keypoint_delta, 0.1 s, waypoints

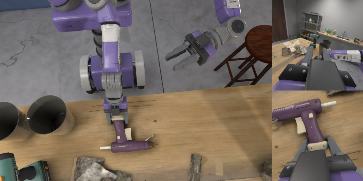R -104 844 191, 2 87 -49, -100 0 -4, 63. L 99 515 298, -87 1 -50, -50 0 87, 32. Camera 864, -3 93 37, 100 3 0

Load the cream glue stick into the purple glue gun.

R499501500533499501471501498 L500501499
